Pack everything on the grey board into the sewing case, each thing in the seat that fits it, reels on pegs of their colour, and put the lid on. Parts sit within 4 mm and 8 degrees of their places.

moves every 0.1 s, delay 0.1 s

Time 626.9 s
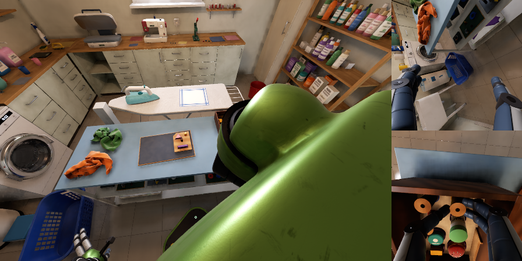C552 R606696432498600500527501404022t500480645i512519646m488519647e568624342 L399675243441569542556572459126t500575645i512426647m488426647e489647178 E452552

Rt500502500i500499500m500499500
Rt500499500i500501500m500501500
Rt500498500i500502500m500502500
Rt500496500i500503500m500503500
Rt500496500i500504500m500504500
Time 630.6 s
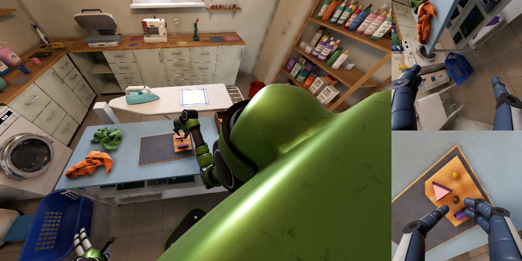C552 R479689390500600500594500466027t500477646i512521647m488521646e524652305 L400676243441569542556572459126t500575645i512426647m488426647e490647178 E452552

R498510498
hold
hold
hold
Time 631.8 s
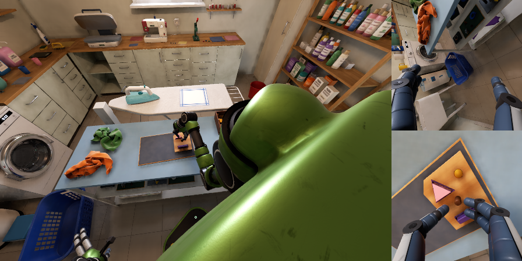C552 R478692390500600500594500467027t500477646i512521647m488521646e524653304 L400676243441569542556572459126t500575645i512426647m488426647e490647178 E452552

R501508500
R501516500t500505499i500496500m500496500
R502523500t500506499i500495500
R501523500t500506500i500495500m500495500
R501517499t500505500i500495500m500495500
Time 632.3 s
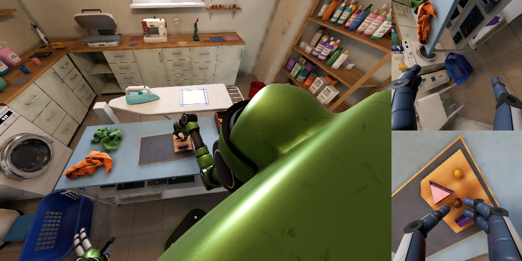C552 R478696390500600500594500467021t500480645i512519647m488519646e525653304 L400676243441569542556572459126t500575645i512426647m488426647e490647178 E452552

Rt500504500i500495500m500495500
Rt500505500i500495500m500495500
Rt500505500i500495500m500495500
Rt500500501i500495500m500495500
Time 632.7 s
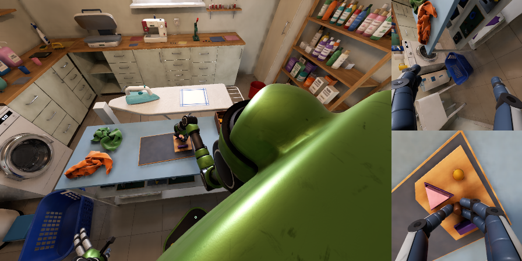C552 R479700390500600500594500467011t500486645i512513647m488514647e525653303 L400676243441569542556572459126t500575645i512426647m488426647e490647178 E452552

Rt500499500i500495500m500500499
Ri500495500m500501500
Rt500506498i500498499m500497499
R501497499t500510496i500497498m500493498
R501487500t500511495i500496497m500491497
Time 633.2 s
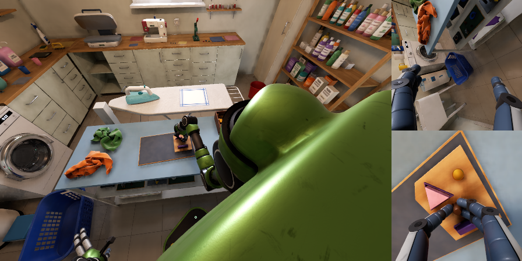C552 R479701390500600500594500467008t500486646i512509647m488513647e525653303 L400676243441569542556572459126t500575645i512426647m488426647e490647178 E452552

R503475501t500509496
R508462504t500508497i500495498
R515453506
R524452510500501499500t500508497i500494498m500490497
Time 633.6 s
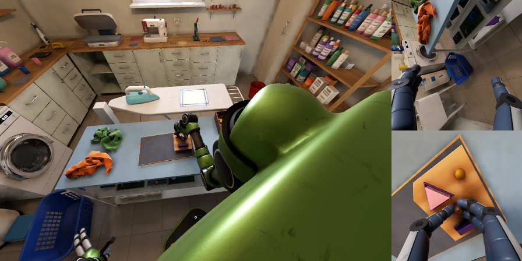C552 R479695390500600500594500467005t500489645i512509646m488512647e525653304 L400676243441569542556572459126t500575645i512426647m488426647e490647178 E452552

R532455514t500510496i500493497m500489496
R539462518t500511496
R544468521500501499500
R548475522m500489495
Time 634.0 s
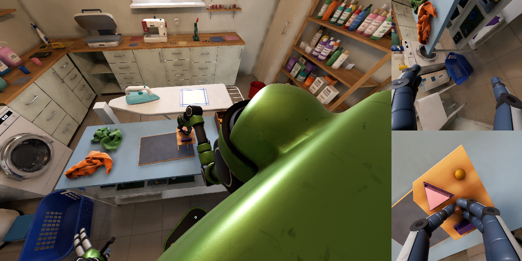C552 R487682394500600500594500466004t500489645i512508646m488512647e525652309 L400676243441569542556572459126t500575645i512426647m488426647e490647178 E452552

R550480523499501499500
R552486524499501499500
R553489524499502499500
R553493524
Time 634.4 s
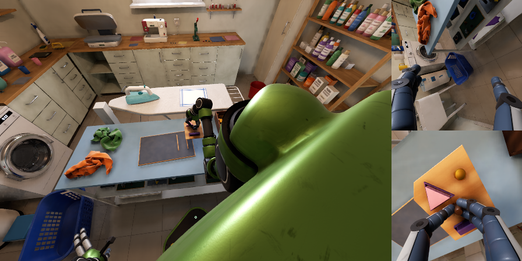C552 R504675402501600499594499465004t500489645i512508646m488512647e529649317 L400675243441569542556572459126t500575645i512426647m488426647e490647177 E452552

R554495525500502499500
R553497525
R554497525
R554498525500501499500
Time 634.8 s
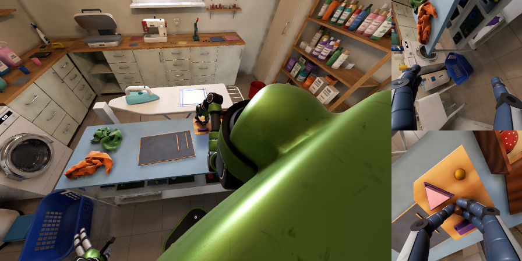C552 R518674409501600499593499463004t500489645i512508646m488512647e533647322 L400675243441569542556572459126t500575645i512426647m488426647e490647177 E452552

R554498524
R553498525500502499500
R553499524
R553499524500502498500
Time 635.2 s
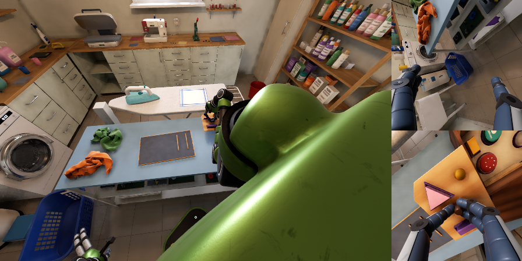C552 R534674417502600499593498463004t500489645i512508646m488512647e539643329 L400675243441569542556572459126t500575645i512426647m488426647e489647177 E452552

R554500524
R553500524
R552501524501501499500
R548503522501502499500
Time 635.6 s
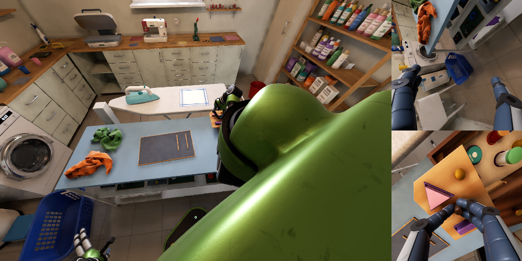C552 R550674425503600498592497461004t500489645i512508646m488512647e545637337 L400675243441569542556572459126t500575645i512426647m488426647e489647177 E452552

R543505519
R530508513
R519510507
R508509503
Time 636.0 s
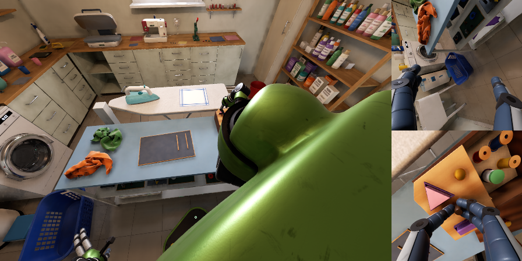C552 R563676431503600498591496460004t500489645i512508646m488512647e552630343 L400675243441569542556572459126t500575645i512426647m488426647e489647177 E452552

R503506500
R501503499
hold
Rt500510496m500488495
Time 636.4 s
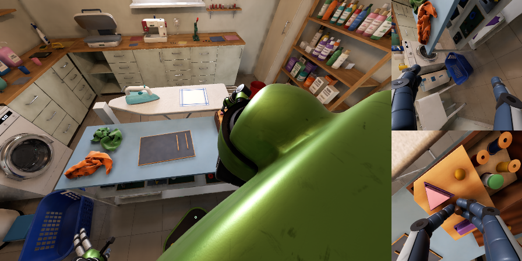C552 R566679432504600498591496459004t500489645i512508646m488512647e553629344 L400676243441569542556572459126t500575645i512426647m488426647e489647177 E452552

hold
hold
hold
hold
R499498498
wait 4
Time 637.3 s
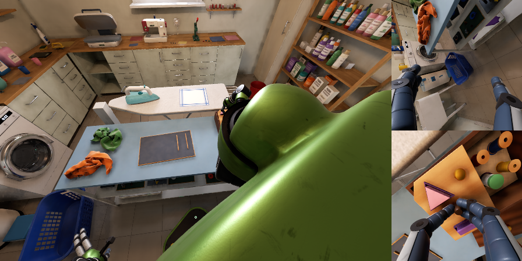C552 R565679432504600499591496459004t500489645i512508646m488512647e552630344 L400675243441569542556572459126t500575645i512426647m488426647e489647177 E452552

R502500498502499500500
R503502497505498501500
R503504497
R502505497
R501505499
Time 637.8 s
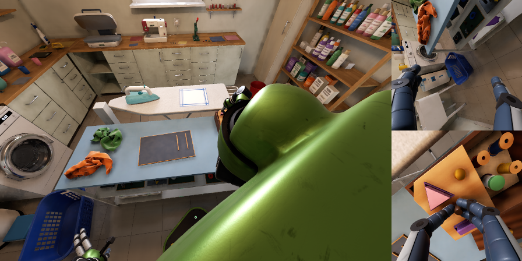C552 R566680432503600502592498461004t500489645i512508646m488512647e553631342 L400675243441569542556572459126t500575645i512426647m488426647e489647177 E452552

R501506498
R500505498
R500504496
R500504496
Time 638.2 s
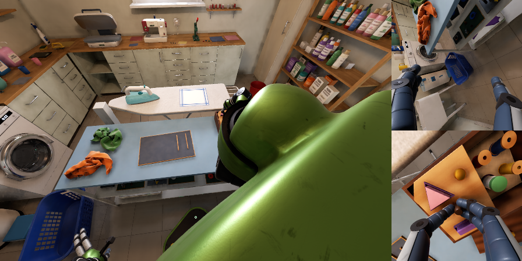C552 R566682432503600503592499461004t500489645i512508646m488512647e553631342 L400675243441569542556572459126t500575645i512426647m488426647e489647177 E452552

R500506497
R499509498499500500500
R499512498497500499500
R498513499495500499500
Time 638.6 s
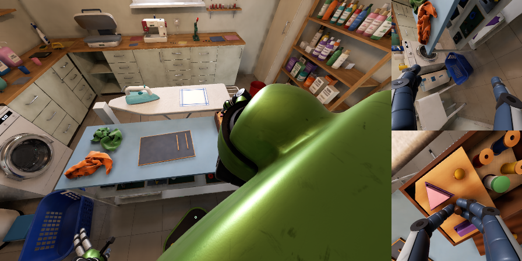C552 R566684432503600503592499461004t500489645i512508646m488511646e553632341 L400675243441569542556572459126t500575645i512426647m488426647e489647177 E452552

R498514499494500499500
R496512499
R495510498
R496509498
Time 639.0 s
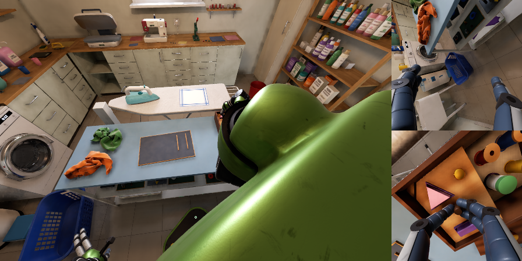C552 R565689432504600497592496461004t500489645i512508646m488511646e553629344 L400675243441569542556572459126t500575645i512426647m488426647e489647177 E452552

R498509498
R499510498
R499510498t500507497i500495498m500491496
R499508499t500502499i500498499m500496498
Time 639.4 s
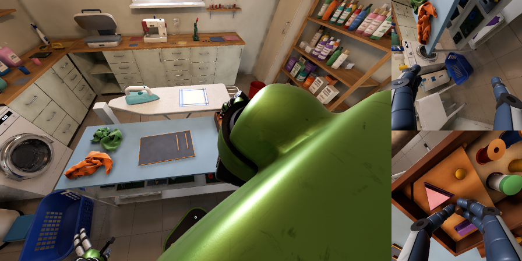C552 R565692432504600497592495461004t500490645i512509646m488512647e552629345 L399675243441569542556572459126t500575645i512426647m488426647e489647178 E452552

Rt500498500i500500499m500500499
Rt500497500i500502500m500501500
Rt500496500i500503500m500502500
Rt500497500
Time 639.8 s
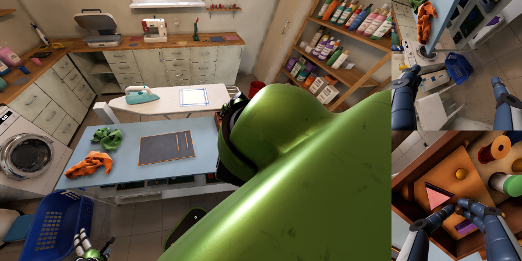C552 R565693432504600497592495461008t500488645i512511646m488514647e552629345 L400675243441569542556572459126t500575645i512426647m488426647e489647177 E452552

hold
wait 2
Rm500500499
R501494497t500493500i500509500m500507499
R502485495t500487501i500517500m500515499
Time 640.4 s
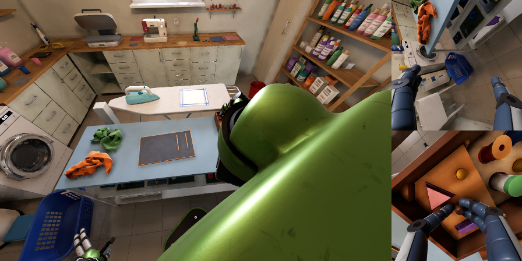C552 R565694432504600497592495461012t500485645i512513646m488516647e552629345 L400675243441569542556572459126t500575645i512426647m488426647e489647177 E452552

R505474489500501500500i500519500m500515500
R511466476500502501500i500510500m500507500
R518464462501504501500i500502500
R525469449501506501500
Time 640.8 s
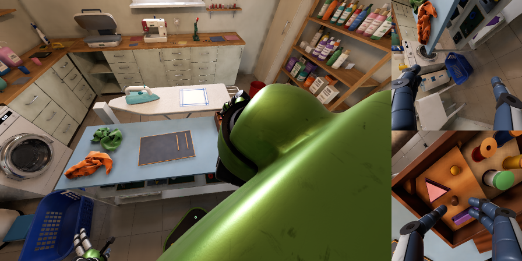C552 R567686428503600497592496460039t500473646i512530646m488529646e553631342 L400675243441569542556572459126t500575645i512426647m488426647e489647177 E452552

R529476440501507501500m500498500
R531485436500508501500t500499500
R532491434500508501500
R532496433500508501500
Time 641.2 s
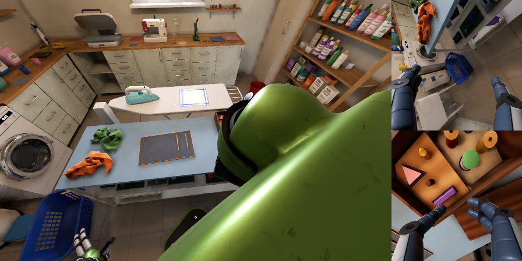C552 R575679412502600499589497454038t500472646i512528646m488527646e553640330 L400675243441569542556572459126t500575645i512426647m488426647e489647178 E452552

R532501433500508501500
R532505433500508501500
R530510435500508501500
R528516440501507501500
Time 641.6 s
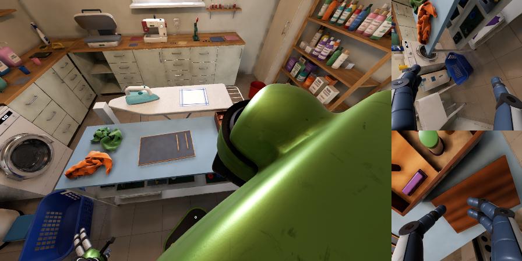C552 R585680392501600499584499446039t500472646i512528646m488527646e553647316 L400675243441569542556572459126t500575645i512426647m488426647e489647178 E452552

R524523449501506501500
R518528462
R511530475500503500500
R505527486
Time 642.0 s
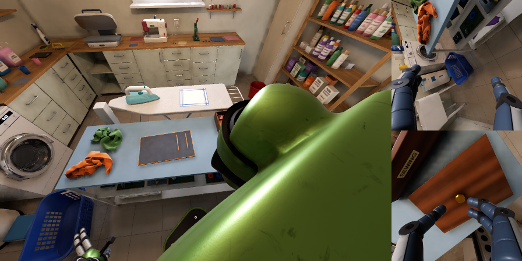C552 R592688377500600501581501441039t500472646i512528646m488527646e551651304 L400675244441569542556572459126t500575645i512426647m488426647e489647178 E452552

R502520494
R501513497
R500507499
R500504499
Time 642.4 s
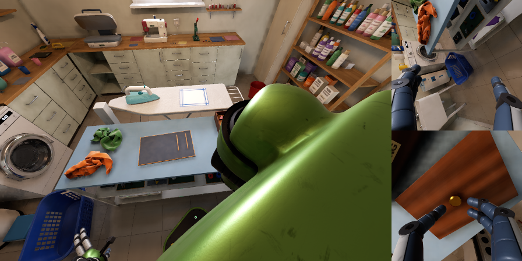C552 R593693375500600500580500440039t500472646i512528646m488527646e550652302 L400675243441569542556572459126t500575645i512426647m488426647e489647178 E452552

hold
hold
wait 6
R498505502500499500500
R496512503500498500500
